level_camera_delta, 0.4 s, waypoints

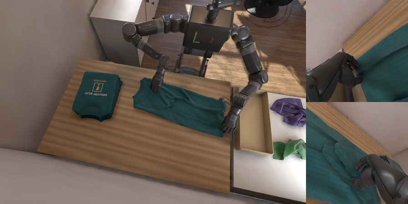R 27 1034 556, -5 99 -12, -40 -13 -91, 30, tips 15 24 124, 21 70 125, 4 69 126, -13 70 122, -27 71 109. L 460 1043 272, -5 99 -15, 32 16 93, 30, tips 15 -24 125, 21 -70 125, 4 -70 126, -12 -70 122, -27 -72 109. Base. Camera 1070, -1 92 40, 100 1 0

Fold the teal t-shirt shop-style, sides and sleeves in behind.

R510496522517500492499t500500501i500501500m500500500r500500500l500500500 L506494519508499498501t500501500i500500500m500500500r500500500 B500500500
